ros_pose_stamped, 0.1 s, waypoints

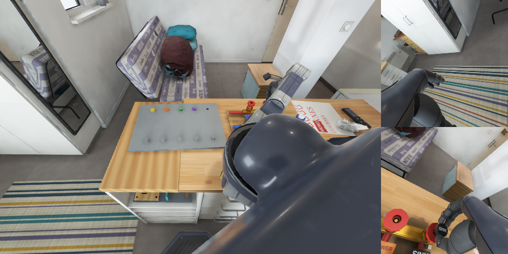R 248 -843 1048, 0 0 -100, 54 -84 0, 21, tips 15 29 124, 23 64 125, 7 65 125, -10 43 56, -22 42 51. L 422 328 1065, 0 0 -100, -100 0 0, 96, tips 15 12 123, 21 -106 124, 4 -106 125, -13 -107 122, -28 -104 102. Base. Head -45 48. Camera 88 -57 1549, 47 -47 -74, -71 -71 0
right_pose: {position: {x: 0.2478, y: -0.8432, z: 1.0478}, orientation: {x: -0.959, y: -0.283, z: 0.001, w: 0.002}}
right_gripper: {position: 0.0209}
right_thumb: {thumb_x: 0.0147, thumb_y: 0.0289, thumb_z: 0.1237}
right_index: {index_x: 0.0233, index_y: 0.0643, index_z: 0.1249}
right_middle: {middle_x: 0.0065, middle_y: 0.0654, middle_z: 0.1251}
right_ring: {ring_x: -0.0098, ring_y: 0.0433, ring_z: 0.0558}
right_little: {little_x: -0.0218, little_y: 0.0415, little_z: 0.0506}
left_pose: {position: {x: 0.4219, y: 0.3284, z: 1.0653}, orientation: {x: 0.707, y: -0.707, z: -0.001, w: 0.001}}
left_gripper: {position: 0.0960}
left_thumb: {thumb_x: 0.0150, thumb_y: 0.0120, thumb_z: 0.1231}
left_index: {index_x: 0.0211, index_y: -0.1057, index_z: 0.1242}
left_middle: {middle_x: 0.0040, middle_y: -0.1062, middle_z: 0.1253}
left_ring: {ring_x: -0.0125, ring_y: -0.1069, ring_z: 0.1215}
left_little: {little_x: -0.0282, little_y: -0.1044, little_z: 0.1022}
base: {forward: 0.0000, left: 0.0000, turn_left: 0.000}
head: {pan: -0.784, tilt: 0.837}

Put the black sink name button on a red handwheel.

right_pose: {position: {x: 0.2478, y: -0.8432, z: 1.0398}, orientation: {x: -0.959, y: -0.283, z: 0.001, w: 0.001}}
right_gripper: {position: 0.0068}
right_thumb: {thumb_x: 0.0160, thumb_y: 0.0413, thumb_z: 0.1199}
right_index: {index_x: 0.0229, index_y: 0.0595, index_z: 0.1234}
right_middle: {middle_x: 0.0063, middle_y: 0.0588, middle_z: 0.1229}
right_ring: {ring_x: -0.0099, ring_y: 0.0426, ring_z: 0.0560}
right_little: {little_x: -0.0214, little_y: 0.0415, little_z: 0.0506}
left_pose: {position: {x: 0.4218, y: 0.3288, z: 1.0652}, orientation: {x: 0.707, y: -0.707, z: 0.000, w: 0.001}}
base: {forward: 0.0001, left: 0.0000, turn_left: 0.001}
head: {pan: -0.771, tilt: 0.833}
